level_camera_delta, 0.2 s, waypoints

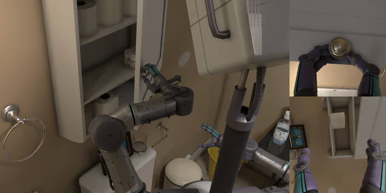R 262 888 974, -93 0 36, 0 -100 0, 83, tips 0 -50 96, 8 49 97, -8 49 97. L 28 564 896, -59 0 80, -1 100 0, 19, tips 0 19 95, 8 -16 97, -8 -8 93. Camera 937, 3 59 81, 100 -5 0

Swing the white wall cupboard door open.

R499500499500499498500t500500500i500500500m500500500 L508500482500515500532t500513501i500482499m500472503
